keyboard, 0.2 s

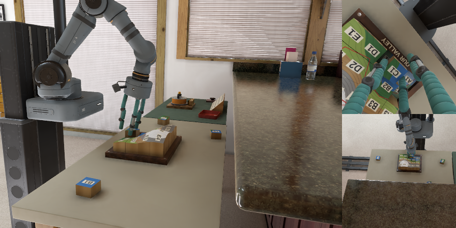R -153 295 983, -21 98 5, -95 -21 22, 52. Base. Camera 361, 1 23 97, 100 -4 0

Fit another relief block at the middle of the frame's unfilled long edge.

> d2 f10 x39
